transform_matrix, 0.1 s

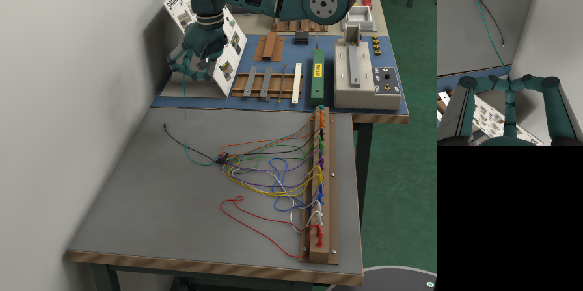R 592 -150 147, 56 -22 -80, 75 -28 60, 2, tips 0 -10 136, 9 5 137, -6 4 136. Base. Camera 290 979 677, 17 -82 -54, -99 -16 -6
matrix: 0.359 0.748 0.559 0.592 0.933 -0.281 -0.223 -0.150 -0.009 0.602 -0.799 0.147; gripper: 0.002; thumb: 0.000 -0.010 0.136; index: 0.009 0.005 0.137; middle: -0.006 0.004 0.136
base: 0.000 0.000 0.000

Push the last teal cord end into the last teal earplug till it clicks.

matrix: 0.662 0.590 0.462 0.546 0.744 -0.590 -0.314 -0.193 0.087 0.552 -0.830 0.132; gripper: 0.000; thumb: 0.000 -0.005 0.132; index: 0.001 0.003 0.131; middle: -0.001 0.002 0.133
